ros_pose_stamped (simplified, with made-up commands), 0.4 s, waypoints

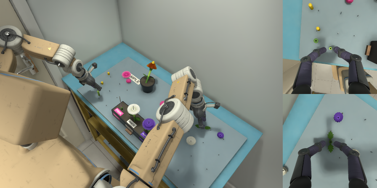R 555 -351 60, 9 -33 -94, -97 -26 0, 20, tips 0 -19 146, 0 18 147. L 464 219 79, 34 -3 -94, -9 -100 0, 19, tips 0 18 146, 0 -17 146. Base. Camera -19 -393 917, 52 35 -78, 52 -86 -4
right_pose: {position: {x: 0.5549, y: -0.3515, z: 0.0602}, orientation: {x: 0.781, y: -0.599, z: 0.141, w: 0.105}}
right_gripper: {position: 0.0203}
right_thumb: {thumb_x: 0.0000, thumb_y: -0.0190, thumb_z: 0.1462}
right_index: {index_x: 0.0000, index_y: 0.0179, index_z: 0.1467}
left_pose: {position: {x: 0.4643, y: 0.2190, z: 0.0790}, orientation: {x: 0.984, y: -0.044, z: 0.175, w: 0.009}}
left_gripper: {position: 0.0191}
left_thumb: {thumb_x: 0.0000, thumb_y: 0.0184, thumb_z: 0.1460}
left_index: {index_x: 0.0000, index_y: -0.0173, index_z: 0.1463}
base: {forward: 0.0000, left: 0.0000, turn_left: 0.000}

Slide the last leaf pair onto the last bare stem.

right_pose: {position: {x: 0.5512, y: -0.3537, z: 0.0286}, orientation: {x: 0.782, y: -0.599, z: 0.138, w: 0.106}}
right_gripper: {position: 0.0205}
right_thumb: {thumb_x: 0.0000, thumb_y: -0.0187, thumb_z: 0.1467}
right_index: {index_x: 0.0000, index_y: 0.0182, index_z: 0.1469}
left_pose: {position: {x: 0.4643, y: 0.2189, z: 0.0790}, orientation: {x: 0.984, y: -0.044, z: 0.175, w: 0.009}}
left_gripper: {position: 0.0179}
left_thumb: {thumb_x: 0.0000, thumb_y: 0.0176, thumb_z: 0.1462}
left_index: {index_x: 0.0000, index_y: -0.0172, index_z: 0.1463}
